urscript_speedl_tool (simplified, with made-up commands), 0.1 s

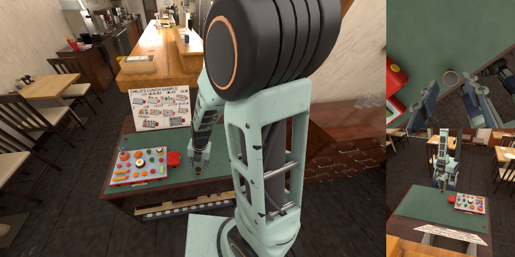R 27 616 330, 0 100 -1, 97 0 -24, 53. Base. Camera 707, 0 71 70, 100 0 0

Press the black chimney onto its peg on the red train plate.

speedl(in_tool([0.000, 0.000, 0.000, 0.00, 0.00, 0.00]), a=5)
rq_move(157)
set_base([0.000, 0.000, 0.00])
